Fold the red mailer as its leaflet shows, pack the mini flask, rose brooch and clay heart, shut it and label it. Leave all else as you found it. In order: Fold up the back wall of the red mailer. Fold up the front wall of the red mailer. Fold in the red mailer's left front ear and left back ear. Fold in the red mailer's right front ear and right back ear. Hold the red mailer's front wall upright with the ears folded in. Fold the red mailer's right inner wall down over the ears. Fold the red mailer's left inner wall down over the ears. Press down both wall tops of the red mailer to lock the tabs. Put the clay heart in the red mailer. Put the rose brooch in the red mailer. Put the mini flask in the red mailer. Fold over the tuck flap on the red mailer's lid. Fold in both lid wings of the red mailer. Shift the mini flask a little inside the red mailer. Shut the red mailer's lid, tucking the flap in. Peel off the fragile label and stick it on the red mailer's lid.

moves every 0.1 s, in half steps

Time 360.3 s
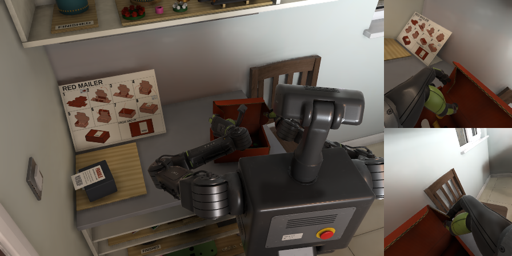C542 R570713510445550567578500563000t515541623i517553624m506553624r490543556l478542550e644717440 L528713500532550580593500463056t515489624i524418626m507417625r490460565l478460559e468710428

R496498498 L520498500i500508500
Rt497529485i501482491 L517498501i500505500
Ri498488495 Li500502500
Ri497490496
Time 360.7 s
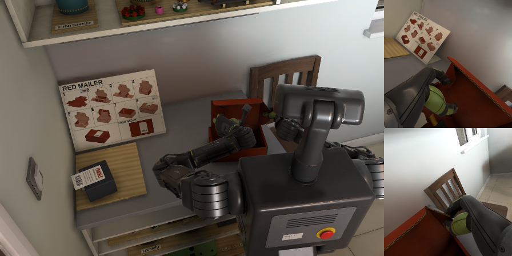C542 R570713510445550567577500563000t515540623i524553624m507552624r490543556l478542550e644717440 L532713501533550580593500462052t515488624i524424626m506418625r490460566l479461560e471711430

L499498497i500498499
Ri498488494 Li500497499
Li500497499
Li500497500
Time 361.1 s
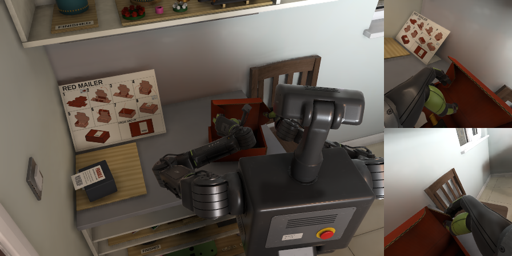C542 R570713510445550567577500563000t514541623i525553624m507552624r490543556l478542550e644717440 L532713501533550580593500462054t515488624i523421625m506418625r490460566l479461560e471711430

Ri497489495 L498498499
Li500498500
L498500499
hold
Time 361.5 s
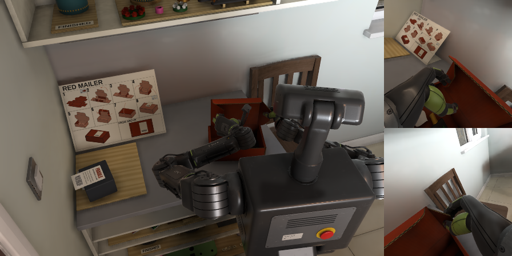C542 R570713510445550567577500563000t514541623i525553624m507552624r490543556l478542550e644717440 L531714501533550580593500462055t515488624i523418625m506418625r490460566l479461560e471711429

Li501499500
Lt500501500i501498500m500499500
Rt499529485 L496496494500502500500t500502500i501496501m500498500
L491496487500504500500
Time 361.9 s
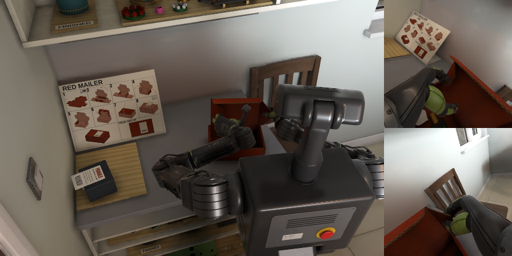C542 R570713510445550567577500563000t514541623i525553624m507552624r490543556l478542550e644717440 L531714501533550580592500462057t515489624i524416625m506417625r490460566l479461560e470711429

L484496482500506500500
L478496477500510500500
L470496475500512500500i500501500e450488470
L465496475500512500500e445482466
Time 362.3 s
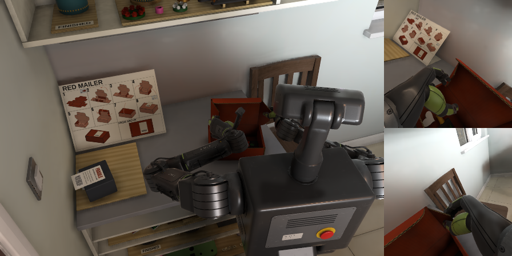C542 R570713510445550567577500563000t514541623i525553624m507552624r490543556l478542550e644717440 L526713496538550577590500456060t515490624i524414626m506416625r490460566l479461560e462709424

L462494478500512500500
L463494481500512500500i499502499
L465496486500514500500
L465496490500514500500
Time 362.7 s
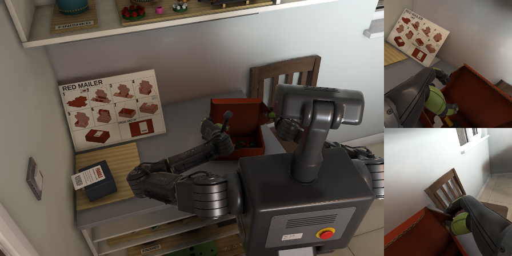C542 R569713510445550567577500563000t514541623i525553624m507552624r490543556l478542550e644717440 L519713492545550574586500449059t515490624i524415625m506416625r490460566l479461560e450705415

L467498496502512501500
L472498498502510501500
L480498500500506500500
Rt500529485i496488495
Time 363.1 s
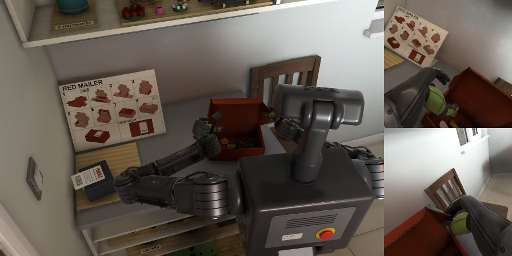C542 R569713510445550567577500563000t514541623i525553624m507552624r490543556l478542550e644717440 L512713492551550570581500441059t515490624i523416625m506416625r490460566l479461560e443701407

L501498498500502500500
hold
hold
Rt500527487m498486492
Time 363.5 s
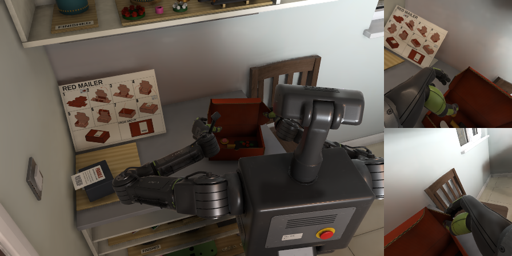C542 R569713510445550567577500563000t514541623i524553624m507553624r490543556l478542550e644717440 L512713492552550569580500440059t515490624i523416625m506416625r490460566l479461560e443701407

Rt500514495i498494498m499493497 L493496501500506500500
Rt500499500i500501500m499500500 L485496504500514500500e473472477
Rt500498500i500502500m500502500 L480496504500518500500
Rt500496500i501504500m500504500 L481498502500520500500
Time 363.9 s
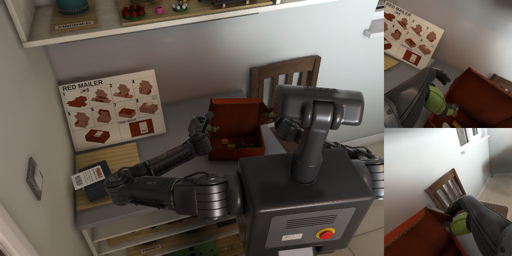C542 R569713510445550567577500563002t515538624i524555625m507554625r490543556l478542550e644717440 L509712493559550563574500432059t515490624i523416625m506416625r490460566l479461560e438696403

Rt500489500i501512500m501513500r500499502l500499502 L483498503500520500500
R504498495500498500500t500475500i500519500m500524500r500499504l501498505 L484498506500518500500
R510498483500492500500t500474501i500524501m500526501l500499504 L484496506500518500500
R518498466500484500500i499519500r500498506l501499506 L484496506500518500500
